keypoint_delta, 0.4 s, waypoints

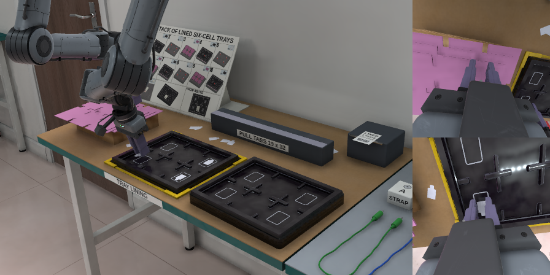R -240 697 1425, 20 96 20, 71 0 -71, 19. L -285 631 1682, 14 98 15, 71 0 -70, 24. Base. Camera 732, -3 42 90, 100 7 0

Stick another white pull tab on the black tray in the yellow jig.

R503516502503500497497500503 L500500500
